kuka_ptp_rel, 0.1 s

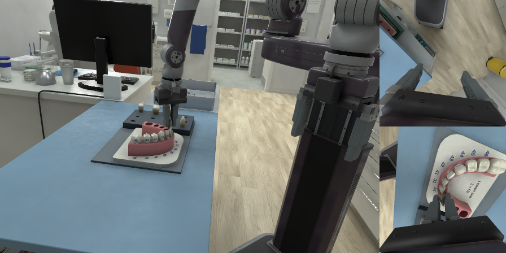R joints 13 55 28 84 -1 13 90, 436 -274 97, -1 0 -100, 98 -20 -1, 16. L joints 7 25 30 101 0 24 -7, 419 230 250, 0 0 -100, 0 100 0, 94. Torso joints 928. Base. Camera 873 443 439, -54 -75 -39, -82 56 8

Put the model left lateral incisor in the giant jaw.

R: PTP_REL {A1 0.00, A2 0.99, A3 0.01, A4 -0.76, A5 -0.02, A6 -0.24, A7 0.02}
R: GRIP(0.4)
